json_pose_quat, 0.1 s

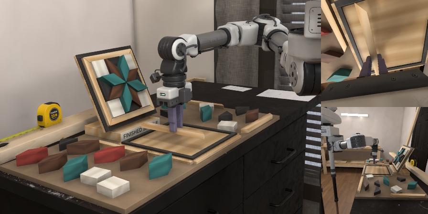R 601 82 84, -1 -1 -100, -1 -100 1, 18. Base. Camera -95 1076 460, 58 -77 -25, -80 -59 -4
{"arm": {"position": [0.601, 0.082, 0.084], "rotation": [0.005, 1.000, -0.003, -0.004], "gripper": 0.018}, "base": [0.000, 0.000, 0.000]}

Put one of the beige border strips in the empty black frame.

{"arm": {"position": [0.613, 0.117, 0.068], "rotation": [0.001, 1.000, -0.007, -0.002], "gripper": 0.010}}
